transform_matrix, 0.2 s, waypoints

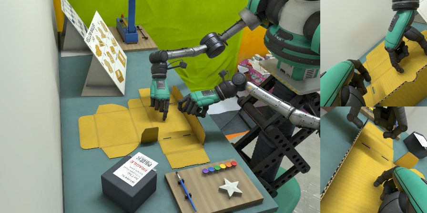R 552 -40 18, 1 -2 -100, 16 99 -1, 49, tips 15 3 124, 15 90 126, 6 44 74, -10 41 66, -21 39 60. L 489 78 70, 34 -6 -94, -93 14 -34, 30, tips 16 -16 107, 16 -79 107, 6 -43 74, -10 -40 66, -22 -39 60. Base. Camera 866 865 689, -26 -79 -56, -96 29 4
right matrix: -0.986 0.164 0.007 0.552 0.164 0.986 -0.016 -0.040 -0.009 -0.014 -1.000 0.018; gripper: 0.049; thumb: 0.015 0.003 0.124; index: 0.015 0.090 0.126; middle: 0.006 0.044 0.074; ring: -0.010 0.041 0.066; little: -0.021 0.039 0.060
left matrix: -0.150 -0.929 0.339 0.489 -0.989 0.138 -0.060 0.078 0.009 -0.345 -0.939 0.070; gripper: 0.030; thumb: 0.016 -0.016 0.107; index: 0.016 -0.079 0.107; middle: 0.006 -0.043 0.074; ring: -0.010 -0.040 0.066; little: -0.022 -0.039 0.060
base: 0.000 0.000 0.000

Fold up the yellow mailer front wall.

right matrix: -0.987 0.163 -0.009 0.551 0.163 0.985 -0.049 -0.042 0.001 -0.050 -0.999 0.006; thumb: 0.016 0.002 0.125; index: 0.016 0.091 0.126; ring: -0.010 0.040 0.067; little: -0.021 0.039 0.059
left matrix: -0.153 -0.972 0.179 0.534 -0.988 0.148 -0.037 0.079 0.010 -0.182 -0.983 0.039; gripper: 0.029; thumb: 0.015 -0.016 0.106; middle: 0.006 -0.043 0.075; ring: -0.010 -0.040 0.065; little: -0.020 -0.039 0.059
base: 0.000 0.000 -0.001
